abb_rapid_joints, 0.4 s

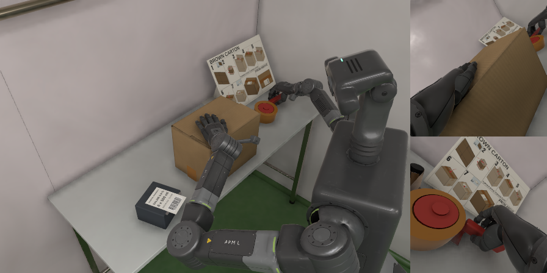R joints 5 43 44 76 58 -52 -31, 423 -708 797, 36 -13 -93, 88 -29 38, 16, tips 18 29 124, 28 60 125, 4 60 125, -12 60 121, -27 63 109. L joints 70 9 -73 102 27 -57 45, 481 -180 914, 29 -32 -90, -60 67 -43, 28, tips 50 -105 74, 27 -143 97, 5 -154 102, -17 -145 97, -39 -123 85. Torso joints 228. Base. Camera 78 648 1705, 36 -68 -64, -89 -46 -2
T_ROB_R: MoveAbsJ [4.6,43.0,44.1,76.3,58.3,-52.1,-30.8], vmax, fine, tool0;
T_ROB_R: g_MoveTo 16.2;
T_ROB_R: Set_thumb [17.9,29.0,124.1];
T_ROB_R: Set_index [28.3,60.2,125.4];
T_ROB_R: Set_middle [3.5,60.1,124.7];
T_ROB_R: Set_ring [-11.9,60.4,121.4];
T_ROB_R: Set_little [-27.4,62.9,109.1];
T_ROB_L: MoveAbsJ [70.1,9.1,-73.2,102.3,26.6,-56.8,44.5], vmax, fine, tool0;
T_ROB_L: g_MoveTo 28.5;
T_ROB_L: Set_thumb [50.1,-105.1,73.9];
T_ROB_L: Set_index [27.0,-143.4,97.0];
T_ROB_L: Set_middle [4.6,-153.6,101.7];
T_ROB_L: Set_ring [-17.4,-144.9,97.4];
T_ROB_L: Set_little [-39.5,-123.0,85.2];
Set_torso [228.3];
Set_base [0.0,0.0,0.0];

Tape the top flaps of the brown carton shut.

T_ROB_R: MoveAbsJ [-2.5,34.4,48.5,93.2,43.7,-53.7,-14.2], vmax, fine, tool0;
T_ROB_R: g_MoveTo 1.5;
T_ROB_R: Set_thumb [18.3,71.3,102.0];
T_ROB_R: Set_index [19.3,37.2,114.9];
T_ROB_R: Set_middle [4.4,48.5,119.1];
T_ROB_R: Set_ring [-12.1,55.2,119.6];
T_ROB_R: Set_little [-26.4,60.0,108.2];
T_ROB_L: MoveAbsJ [70.3,8.8,-74.1,101.3,28.6,-58.0,43.8], vmax, fine, tool0;
T_ROB_L: g_MoveTo 13.1;
T_ROB_L: Set_thumb [50.3,-104.2,76.0];
T_ROB_L: Set_index [26.0,-135.4,104.0];
T_ROB_L: Set_middle [4.5,-143.4,112.0];
T_ROB_L: Set_ring [-17.7,-140.1,102.6];
T_ROB_L: Set_little [-39.4,-123.0,85.3];
Set_base [-0.1,0.2,0.0];
